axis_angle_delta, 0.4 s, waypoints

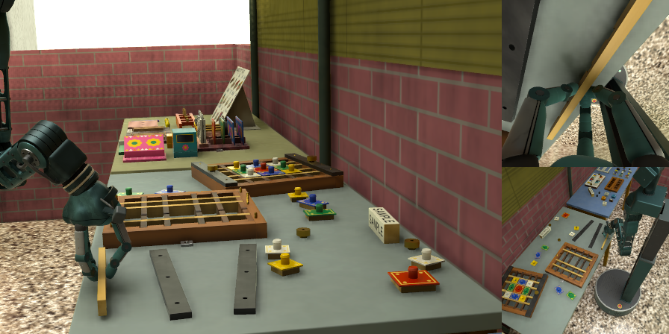R 259 -177 29, 0 0 -100, -100 -4 0, 5, tips 0 -21 151, 5 3 151, -5 3 152. Base. Camera 335 -1408 438, 16 97 -19, 99 -17 -3

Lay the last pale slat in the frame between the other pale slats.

position: 0.9 1.7 4.3; rotation: -0.02 -0.01 1.00 4.2; gripper: 1.8; thumb: 0.0 2.2 -1.1; index: -2.7 -1.5 -2.3; middle: 2.7 -1.5 -2.4
base: 0.0 0.0 0.0
